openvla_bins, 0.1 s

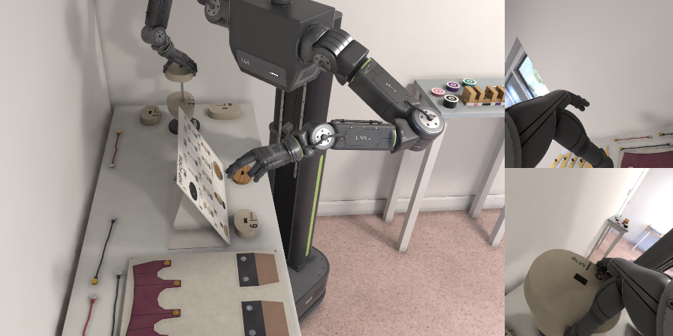R -283 -373 1887, -16 62 77, 97 -5 24, 81, tips 13 -14 101, 18 102 95, 3 99 100, -11 96 99, -23 94 81. L -20 19 1168, -62 69 36, 63 17 76, 81, tips 13 10 103, 20 -89 104, 5 -89 105, -8 -33 56, -18 -33 50. Base. Camera 1124, 4 -80 -60

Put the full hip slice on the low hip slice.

128 130 129 128 128 128 255 128 128 128 128 128 128 128 128 128 128 128 128 128 128 128 128 128 128 128 128 128 255 128 128 128 128 128 128 128 128 128 128 128 128 128 128 128 128 128 128
